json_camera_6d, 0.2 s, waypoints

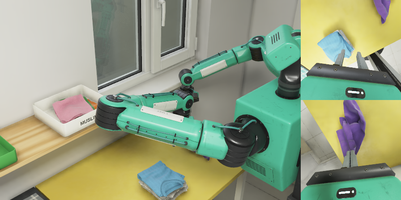R 191 80 1901, 7 92 39, -86 25 -43, 2. L 123 183 1575, 0 87 48, 100 -1 3, 38. Base. Camera 1907, 0 -87 -49
{"right": {"position": [0.191, 0.080, 1.901], "rotation": [0.498, 0.311, -0.809, -0.864, 0.253, -0.435], "gripper": 0.002}, "left": {"position": [0.123, 0.183, 1.575], "rotation": [-0.032, -0.484, 0.874, 0.999, -0.011, 0.030], "gripper": 0.038}, "base": [0.000, 0.000, 0.000]}

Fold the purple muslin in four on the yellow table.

{"right": {"position": [0.198, 0.063, 1.877], "rotation": [0.498, 0.319, -0.806, -0.864, 0.254, -0.434], "gripper": 0.000}, "left": {"position": [0.123, 0.183, 1.575], "rotation": [-0.032, -0.484, 0.875, 0.999, -0.011, 0.030], "gripper": 0.038}, "base": [0.000, 0.000, 0.000]}
